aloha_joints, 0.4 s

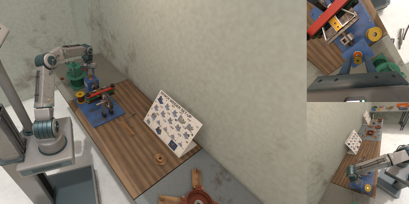R joints -82 43 -38 74 26 72 146, 356 525 1066, 0 0 -100, -98 22 0, 39. Torso joints 559. Base. Camera 325 -854 2033, 30 67 -68, 94 -33 9
[-1.439, 0.753, -0.668, 1.285, 0.460, 1.260, 2.554, 0.35, 0.559, 0.000, 0.000, 0.000]

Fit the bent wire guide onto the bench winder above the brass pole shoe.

[-1.418, 0.715, -0.671, 1.228, 0.431, 1.342, 2.526, 0.25, 0.559, 0.000, 0.000, 0.000]
